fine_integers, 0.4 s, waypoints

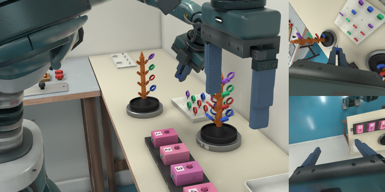R 315 -362 324, 0 0 -100, 0 100 0, 110. L 466 225 153, -17 50 -85, 42 -74 -52, 8. Base. Camera 88 -767 515, 24 90 -37, 96 -27 -5
31508,-36244,32383,16,-31413,-7,11000,46561,22485,15284,-25118,-6261,570,785,0,0,0

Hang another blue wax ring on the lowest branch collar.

31495,-36240,32391,16,-31417,-5,11000,39651,27555,11524,-23518,-1775,2255,591,2,12,0
